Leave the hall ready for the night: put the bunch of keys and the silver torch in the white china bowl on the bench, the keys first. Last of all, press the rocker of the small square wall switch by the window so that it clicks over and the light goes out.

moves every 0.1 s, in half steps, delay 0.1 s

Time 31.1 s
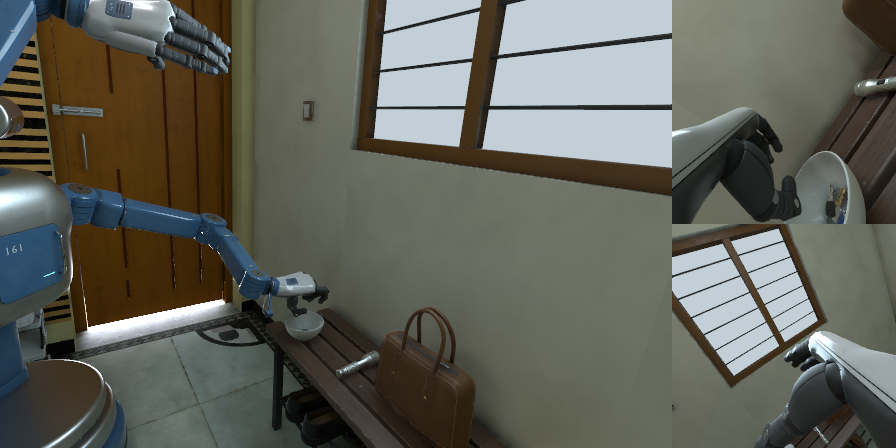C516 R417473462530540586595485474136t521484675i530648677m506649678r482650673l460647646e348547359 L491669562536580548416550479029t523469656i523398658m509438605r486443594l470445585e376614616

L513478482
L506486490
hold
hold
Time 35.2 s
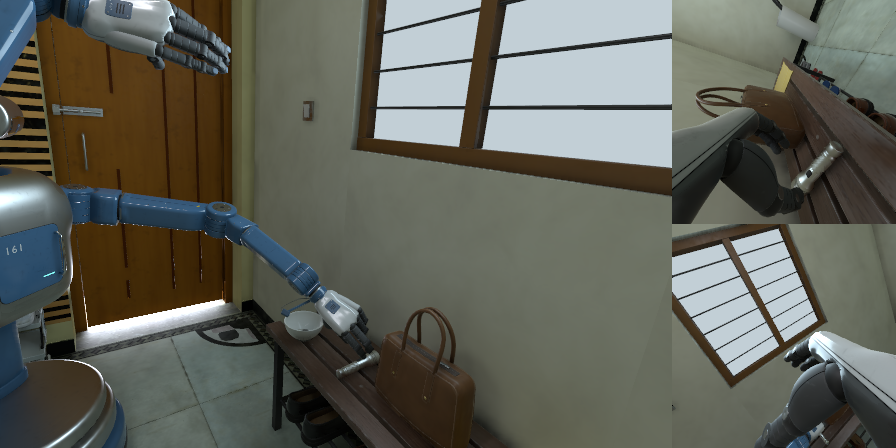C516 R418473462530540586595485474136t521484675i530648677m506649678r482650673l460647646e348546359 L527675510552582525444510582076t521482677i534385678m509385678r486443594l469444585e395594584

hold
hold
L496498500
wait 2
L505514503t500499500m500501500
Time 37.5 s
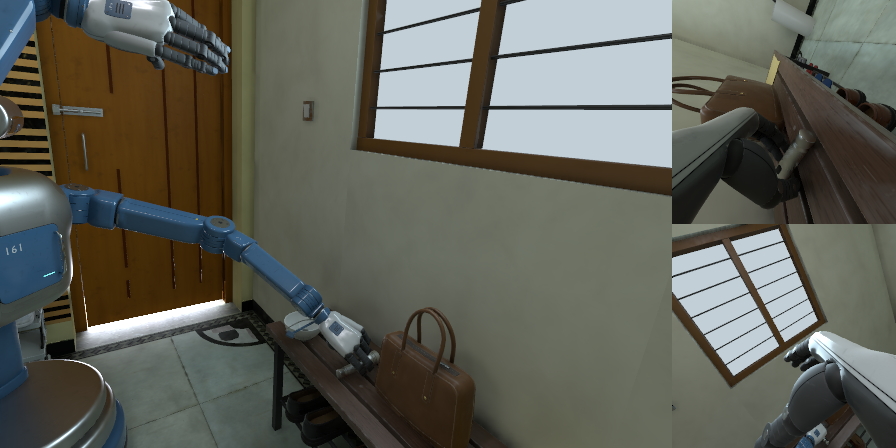C516 R417473462530540586595485474136t521484675i530648677m506649678r482650673l460647646e348546359 L531695512552581526443510582041t522465677i533401678m509404678r486443594l470444585e396606575

Lt500495500i501506500m500505500
Lt499494500i501507500m500505500
Lt499494500i500508499m500505500
Lt499494500i500509499m500505500
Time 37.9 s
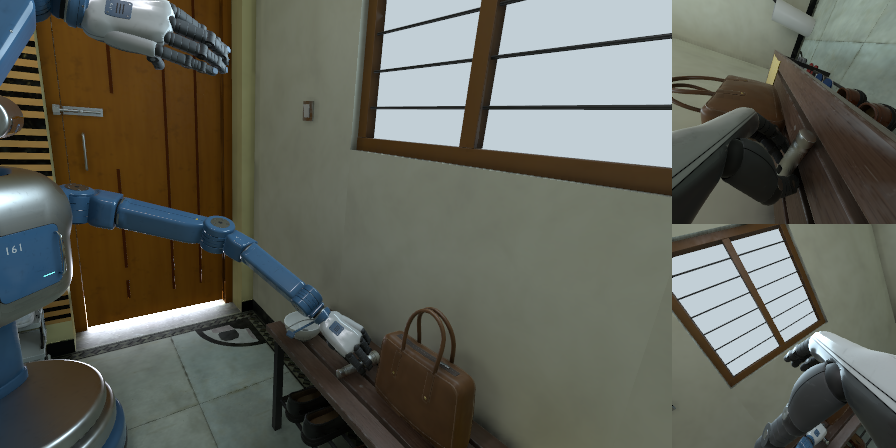C516 R417473462530540586595485474136t521484675i530648677m506649678r482650673l460647646e348546359 L531695512552581526443511582031t522460677i534407679m509410678r486443594l470444585e396606575

Lt500494499i500508499m500500499
Lt500498499i500507499m500499499
Li500507499
Lt500494499i500503499m500503500r500500499
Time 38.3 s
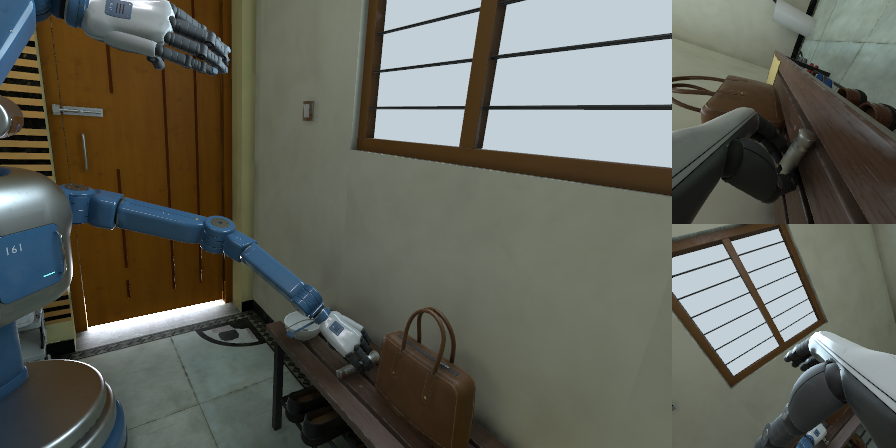C516 R417473462530540586595485474136t521484675i530648677m506649678r482650673l460647646e348546359 L531695512552581526444511582025t522458677i533413679m509410678r486443594l470444585e396606575

Lt501484496i499507497m500507498r500499496l500500497
Lt502475493i499511496m499511496r500500496l501500496
Lt502474492i499513496m499512495r500500496
L493490500r500500496l501499496
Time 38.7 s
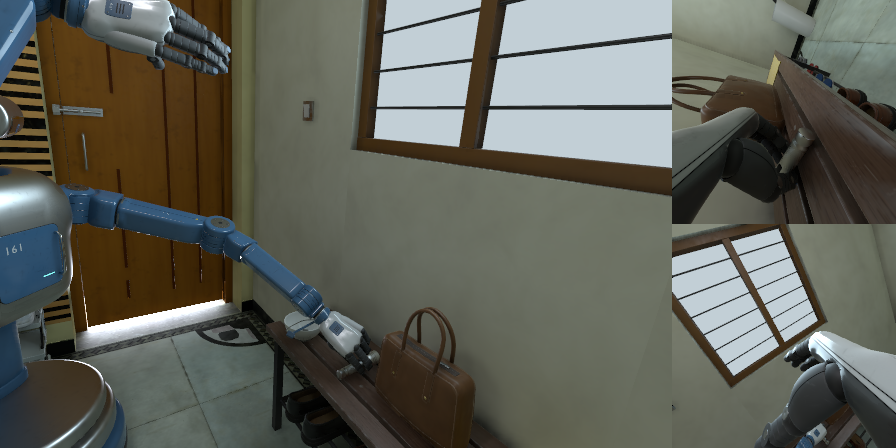C516 R417473462530540586595485474136t521484675i530648677m506649678r482650673l460647646e348546359 L531695512553581525444511582021t522455676i533413678m509411678r486443590l470444582e396606575

L493478500499500502500t501476492r500500496e506484497
L494458499496500502500r500499496l500499497
L496438500494500503500r500499496l500499497
L492420505492500505500
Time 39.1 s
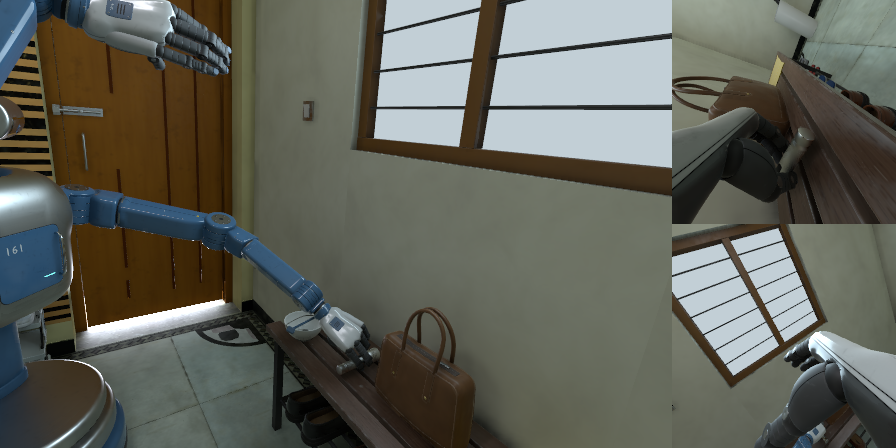C516 R418473462530540586595485474136t521484675i530648677m506649678r482650673l460647646e348546359 L531688512551583523443512582021t522454676i534414678m509411678r486442585l470443577e396601578

L487410511491500507500r500499496l500499497
L472408520489500507500e493456551
L455418534489498507500r499499497l500499497e484458570
L439440548489498507500e470466587
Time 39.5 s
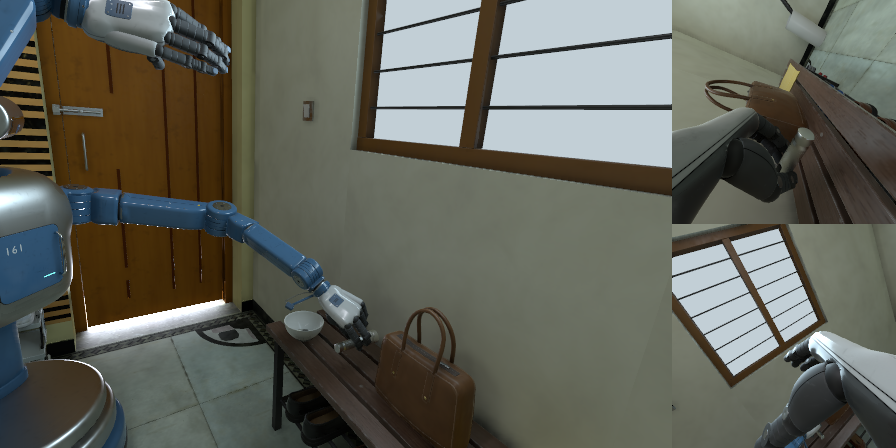C516 R418473462530540586595485474136t521484675i530648677m506649678r482650673l460647646e348546359 L527671515549586518443516580021t522454676i534414678m509411678r486441581l469442574e395594587

L427466557488500509500r499498499l500499499
L421488563489500510500
L420498564489500510500
L418504563489500510500
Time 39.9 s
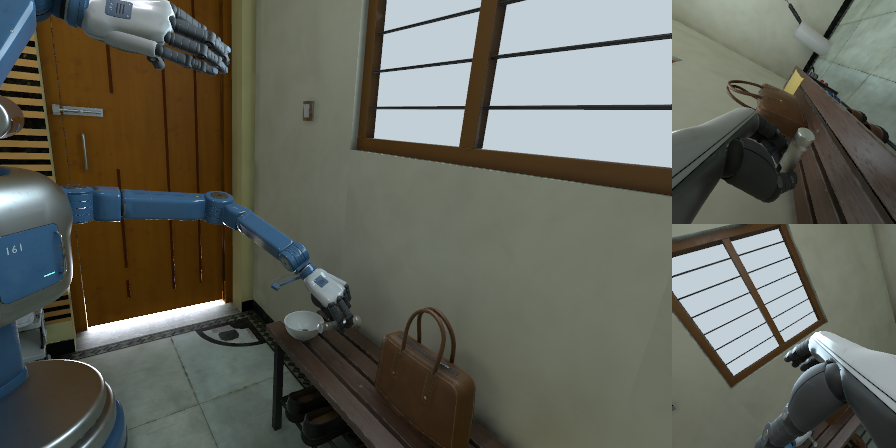C516 R417473462530540586595485474136t521484675i530648677m506649678r482650673l460647646e348546359 L512665527545589511442520579021t522454676i534414678m509411678r485440580l469440572e386589609

L418504563488498509500e448498576
L418504563488498509500
L421504563489500510500
L422506561489500510500
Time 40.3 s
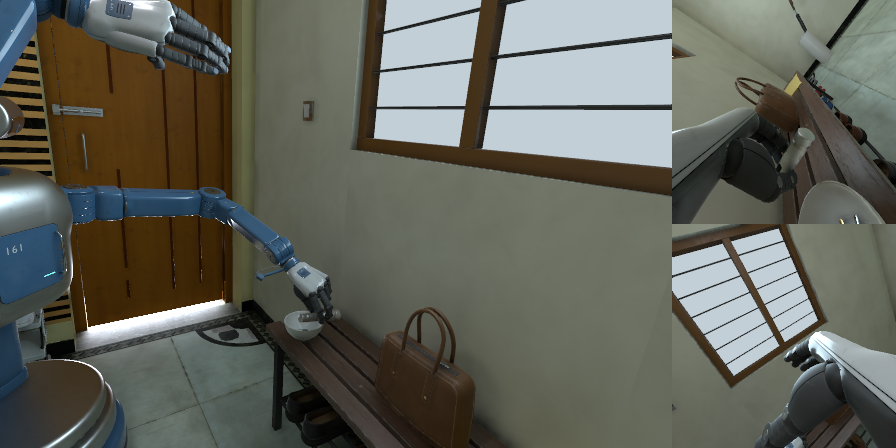C516 R418472462530540586595485474136t521484675i530648677m506649678r482650673l460647646e348546359 L495666540541591504440524576021t522454676i534414678m509411678r485440580l469440572e373588628

L428504555490500508500
L440502546493500508500
L451500536493500508500
L464500525
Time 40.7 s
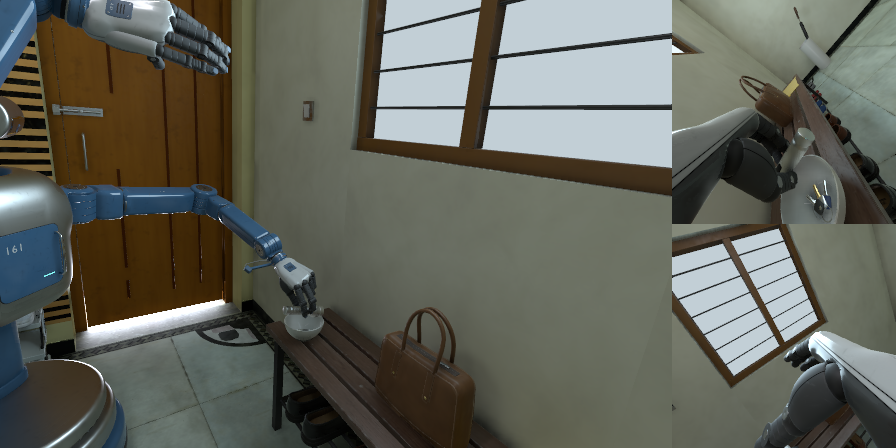C516 R417472462530540586595485474136t521484675i530648677m506649678r482650673l460647646e348547359 L481667551537593498439526575021t522454676i534414678m509411678r485440580l469440572e359588641

L476500516498498503500
L487498506
L495496501499500502500
hold
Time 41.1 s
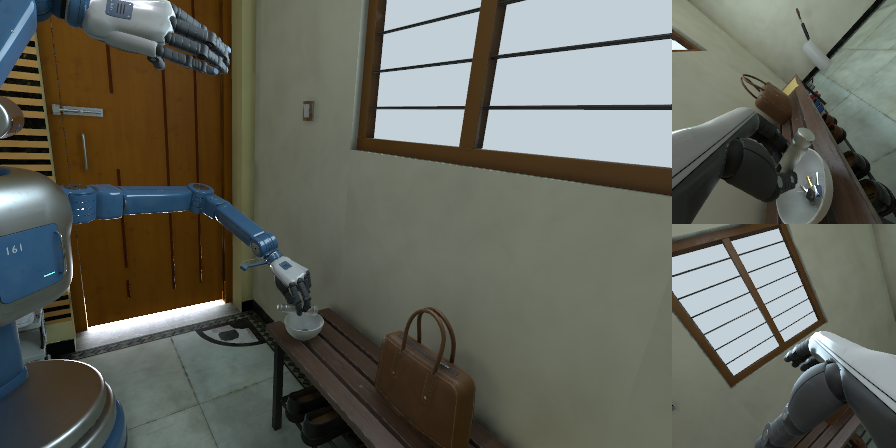C516 R418473462530540586595485474136t521484675i530648677m506649678r482650673l460647646e348547359 L476668554535594496438526574021t522454676i534414678m509411678r485440580l469440572e354588645

hold
L498496499502500501500
hold
L498500499
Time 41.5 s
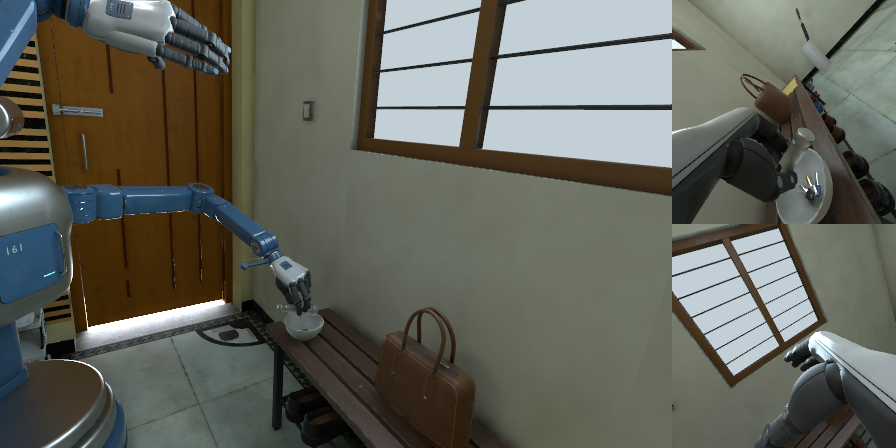C516 R418473462530540586595485474136t521484675i530648677m506649678r482650673l460647646e348547359 L477668554534594496438526574021t522454676i534414678m509411678r485440580l469440572e354588645

L498510499t502477492i497513495m500513494r500499499e509502493
L501522498e513506489
L501532498e513508489
L498536499
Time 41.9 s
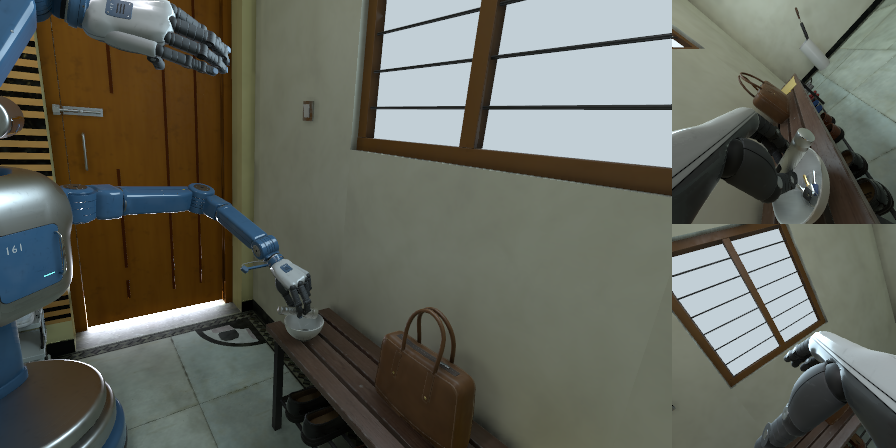C516 R418473462530540586595485474136t521484675i530648677m506649678r482650673l460647646e348547359 L477672554534594496438525574021t522455676i533415678m509412677r486439579l469440572e355588644

L498530499
L497522498
L498516499
L498508499
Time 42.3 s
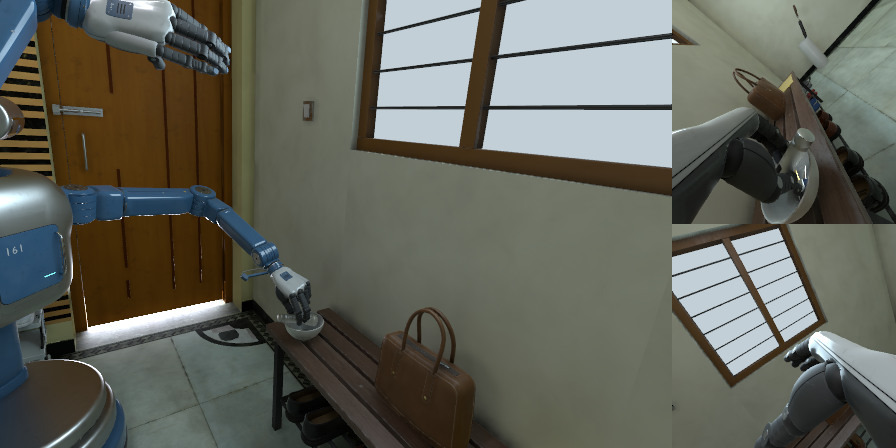C516 R418473462530540586595485474136t521484675i530648677m506649678r482650673l460647646e348547359 L477680554534594496438526574021t522455676i533415678m509412677r486439579l469440572e357591643

hold
hold
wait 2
L498498499
L498502499
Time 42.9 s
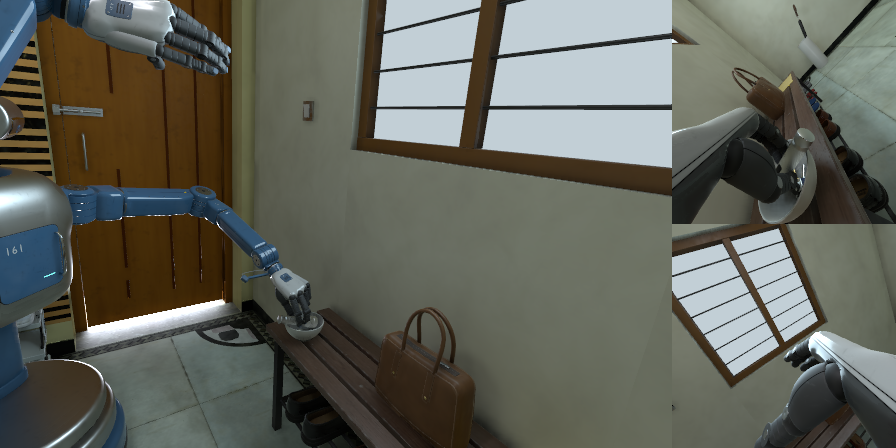C516 R418473462530540586595485474136t521484675i530648677m506649678r482650673l460647646e348547359 L477680554534594496438526574021t522455676i533415678m509412677r486439579l469440572e357591643

L498504499
L498504499
L497504498
L497506498
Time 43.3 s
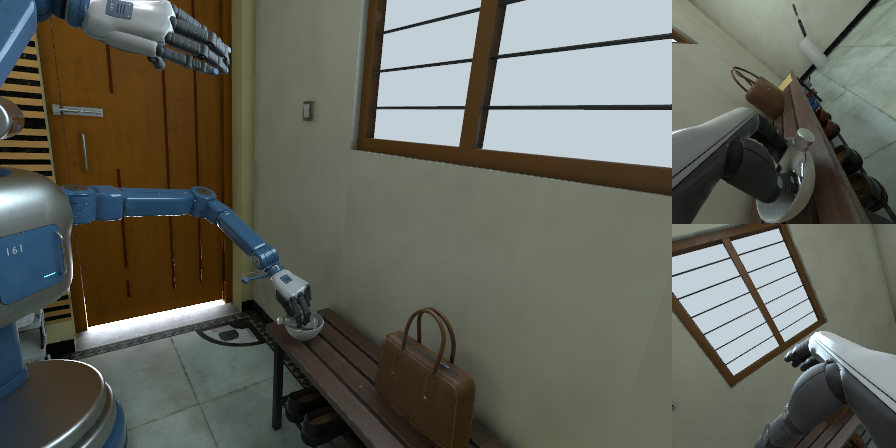C516 R418473462530540586595485474136t521484675i530648677m506649678r482650673l460647646e348547359 L477682554534594496438526574021t522455676i533415677m509412677r486439579l469440572e357592643

L497506498
L498494499i498511497
hold
hold
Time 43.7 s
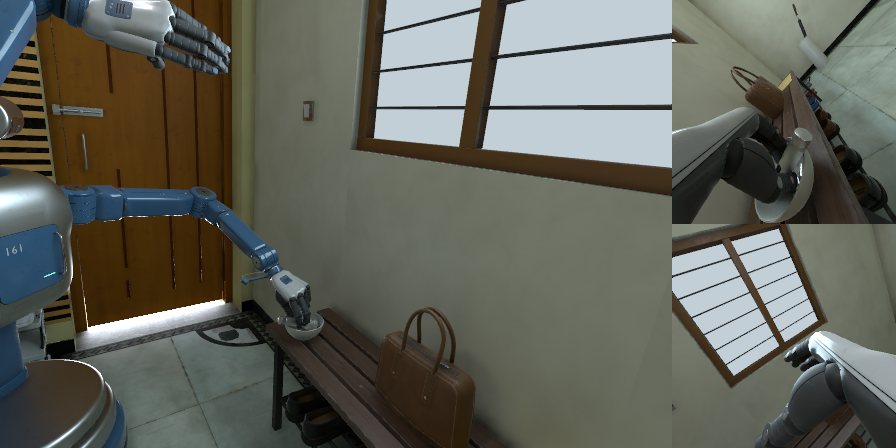C516 R417472462530540586595485474136t521484675i530648677m506649678r482650673l460647646e348547359 L477682554534594496438526574021t522455676i533415678m509411677r486439579l469440572e357592643

hold
L497496498
hold
Lt502485496i499507498m499508497
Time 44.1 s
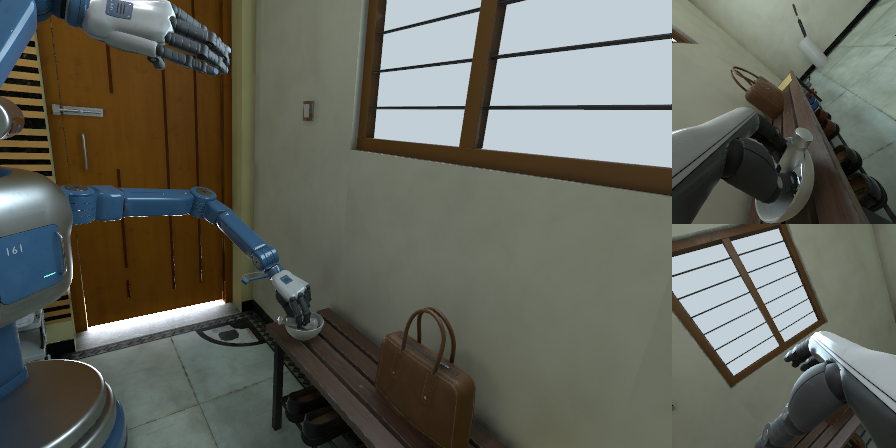C516 R418473462530540586595485474136t521484675i530648677m506649678r482650673l460647646e348547359 L477682554534594496438526574021t522455676i533414678m509411677r486439579l469440572e357592643

Lt500498500i500501500m500501500
Lt500501500i500499500m500499500
hold
L498498499t500500499m500499499
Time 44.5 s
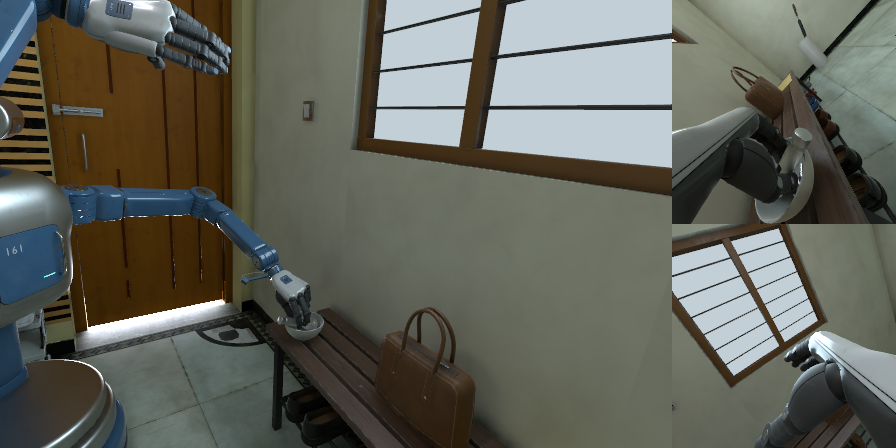C516 R418473462530540586595485474136t521484675i530648677m506649678r482650673l460647646e348547359 L477682554534594496438526574024t522457677i533413678m509410678r486439579l469440572e357592643

Li500499500
Lt500503500i500496500m500496500
L498496499t500508500i500489499m500493500r500501502l500500503
Lt500509501i500490500m500492501r500503509l501503507
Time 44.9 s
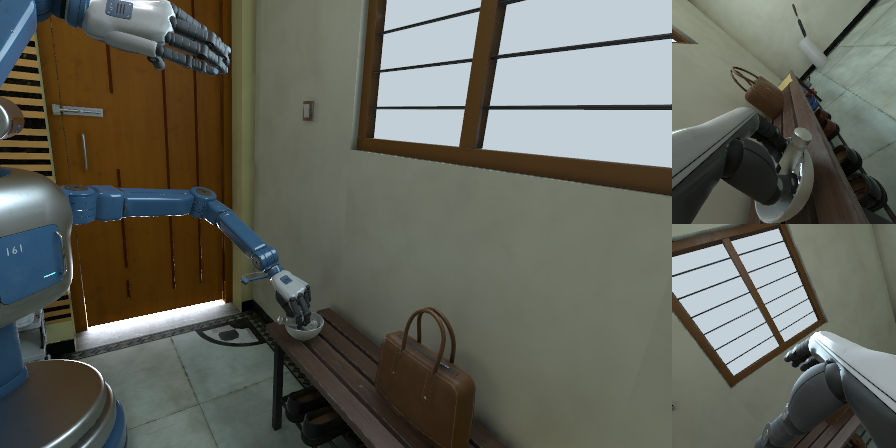C516 R418473462530540586595485474136t521484675i530648677m506649678r482650673l460647646e348547359 L477682554534594496438526574027t522458676i533411678m509408677r486439579l469440572e357592643

Lt500505500m500496500r500502506l502505506
Lm500499500r500501503l501502506
Lr500502505l500499504
L497492498l500499504
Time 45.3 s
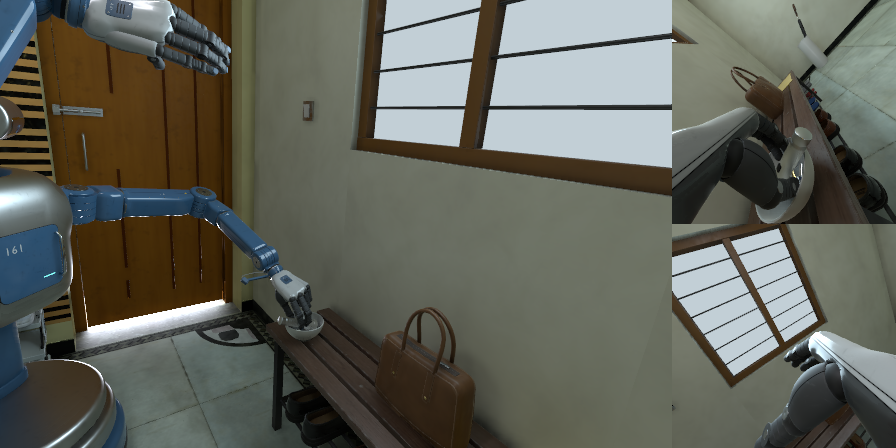C516 R418473462530540586595485474136t521484675i530648677m506649678r482650673l460647646e348547359 L477682554534594496438526574042t522465676i533401678m509401677r486442587l469444580e357592643

L496480500t499502501r500501504
L493464500r500500503l501501501
L490446501r500499502l501501501
L488428500t500499500r500499502
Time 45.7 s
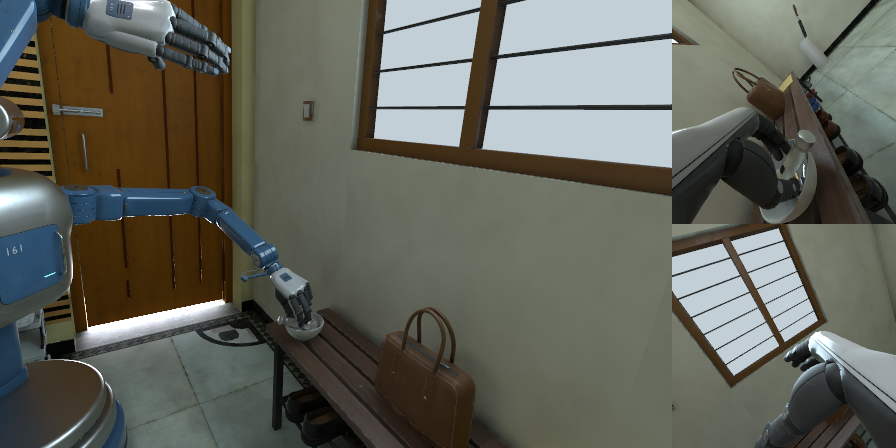C516 R418473462530540586595485474136t521484675i530648677m506649678r482650673l460647646e348547359 L476679555534594497438526574044t521467677i533401678m509401677r486444592l469444584e356591644

L484412504502500501500
L480402514501498498500
L475398522498496492500e459472529
L472400532497494485500
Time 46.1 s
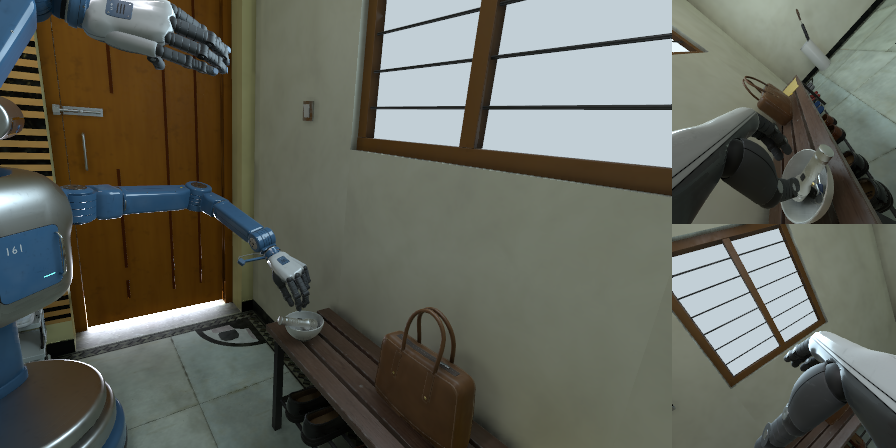C516 R418473462530540586595485474136t521484675i530648677m506649678r482650673l460647646e348547359 L473658557537593497437527573043t521466677i533401678m509401677r486443594l470444584e347585650

L469406540499492483500
L467410543499490483500
L469410544497490482500
L468410546498492480500
